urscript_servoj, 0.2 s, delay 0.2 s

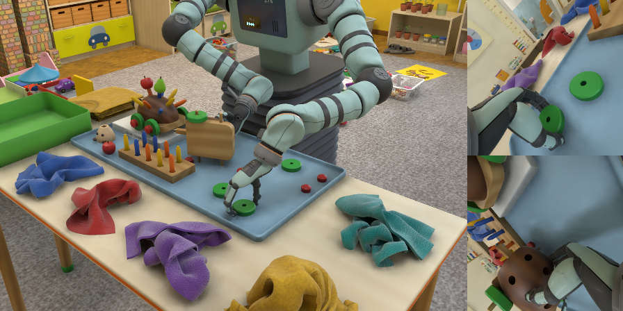R joints 92 -1 -106 90 50 -111 -20, 471 134 81, 97 15 21, 20 4 -98, 34, tips 13 7 104, 13 68 105, 5 38 53. L joints 44 54 -29 76 76 -60 18, 622 354 17, 0 -1 -100, -97 26 0, 49, tips 13 -8 105, 20 -69 105, 5 -70 105. Torso joints 191. Base. Camera 1280 909 609, -66 -58 -47, -66 75 -1
servoj([1.6097, -0.0124, -1.8486, 1.5649, 0.8757, -1.9406, -0.3544]) # right
rq_move(148) # right
set_thumb([0.013, 0.007, 0.104]) # right
set_index([0.013, 0.068, 0.105]) # right
set_middle([0.005, 0.038, 0.053]) # right
servoj([0.7606, 0.9462, -0.5113, 1.3223, 1.3302, -1.0445, 0.3172]) # left
rq_move(99) # left
set_thumb([0.013, -0.008, 0.105]) # left
set_index([0.020, -0.069, 0.105]) # left
set_middle([0.005, -0.070, 0.105]) # left
set_torso([0.191])
set_base([0.000, 0.000, 0.0000])

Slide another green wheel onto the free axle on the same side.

servoj([1.6101, -0.0127, -1.8490, 1.5645, 0.8747, -1.9414, -0.3546]) # right
rq_move(195) # right
set_thumb([0.014, 0.036, 0.098]) # right
set_index([0.016, 0.044, 0.101]) # right
servoj([0.7628, 0.9506, -0.5115, 1.3309, 1.3330, -1.0537, 0.3279]) # left
rq_move(154) # left
set_thumb([0.013, -0.020, 0.104]) # left
set_index([0.020, -0.064, 0.105]) # left
set_middle([0.005, -0.065, 0.104]) # left
set_base([0.000, 0.000, 0.0002])
